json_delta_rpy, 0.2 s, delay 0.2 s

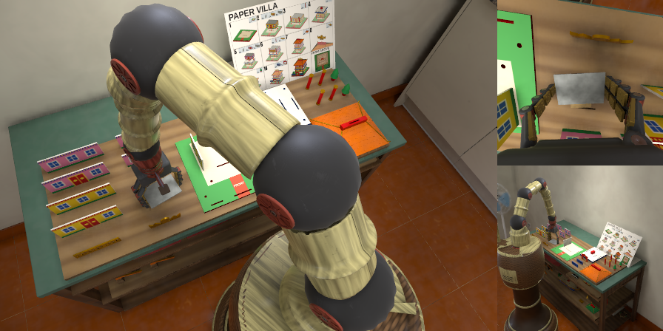R 551 -3 28, 0 0 -100, 26 97 0, 104. Base. Camera 121 173 984, 27 -39 -88, -76 -65 6

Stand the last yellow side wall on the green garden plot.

{"arm": {"position": {"x": -0.5, "y": 5.1, "z": 26.0}, "rotation": {"roll": 0.0, "pitch": 1.1, "yaw": 0.0}, "grip": 0.77}}
